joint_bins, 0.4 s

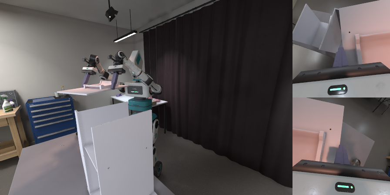R joints 126 12 -91 42 -88 96 28, 650 -163 591, 49 -4 -87, 0 -100 5, 0. L joints 114 6 -56 43 57 -110 -150, 643 149 591, 49 7 -87, 5 -100 -5, 0. Torso joints 401. Base. Camera 1286 763 703, -86 -47 -22, -47 88 -3

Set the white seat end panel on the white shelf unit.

128 128 128 127 128 128 128 0 128 128 128 127 128 128 128 0 128 114 128 134
